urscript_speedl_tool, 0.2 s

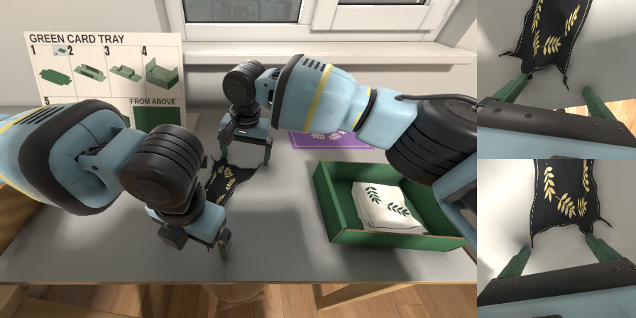R 18 357 358, 2 100 3, -96 1 28, 107. L -79 358 132, 0 100 -2, 92 -1 -39, 108. Base. Head 0 46. Camera 1151, 0 72 70, 100 0 0

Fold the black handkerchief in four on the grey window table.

speedl(in_tool([0.000, 0.000, 0.000, 0.00, 0.00, 0.00]), a=5) # right
rq_move(5) # right
speedl(in_tool([0.000, 0.000, 0.000, 0.00, 0.00, 0.00]), a=5) # left
rq_move(5) # left
set_base([0.000, 0.000, 0.00])
set_head([0.00, 0.00])
